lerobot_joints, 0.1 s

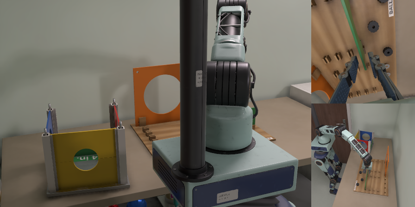R joints 31 65 -2 57 14 65 53, 587 -284 103, 0 22 -98, -100 3 0, 30. Torso joints 437. Base. Camera -786 460 696, 89 -31 -33, -34 -94 -2
{"j1.pos": 30.9, "j2.pos": 65.0, "j3.pos": -2.1, "j4.pos": 57.2, "j5.pos": 14.3, "j6.pos": 65.2, "j7.pos": 52.8, "grip.pos": 22, "t1.pos": 437.4, "forward.pos": 0.0, "left.pos": 0.0, "turn_left.pos": 0.0}

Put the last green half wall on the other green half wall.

{"j1.pos": 30.9, "j2.pos": 65.4, "j3.pos": -2.1, "j4.pos": 57.3, "j5.pos": 14.3, "j6.pos": 64.5, "j7.pos": 52.6, "grip.pos": 22, "t1.pos": 437.4, "forward.pos": 0.0, "left.pos": -0.1, "turn_left.pos": 0.0}
